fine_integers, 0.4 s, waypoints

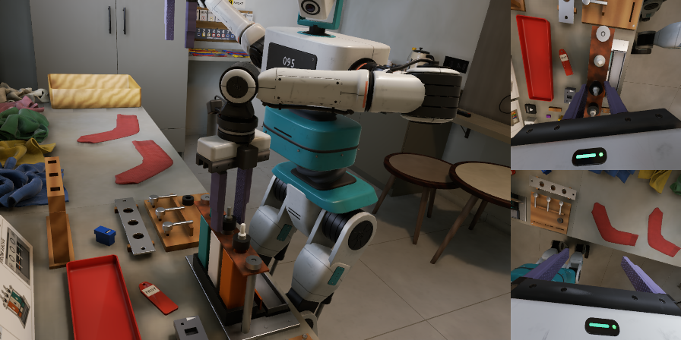R 330 -283 1194, 0 0 -100, 0 -100 0, 128. L 475 296 953, 0 0 -100, -99 -14 0, 41. Base. Camera 845 884 1362, -53 -75 -40, -84 54 10
32987,-28254,119386,31415,-5,-1,12800,47532,29573,95288,23734,-20582,47,4117,0,0,0

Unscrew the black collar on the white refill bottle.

33018,-28273,119379,31414,-5,-1,12800,47561,29610,95309,12270,-28972,12,4116,0,1,3
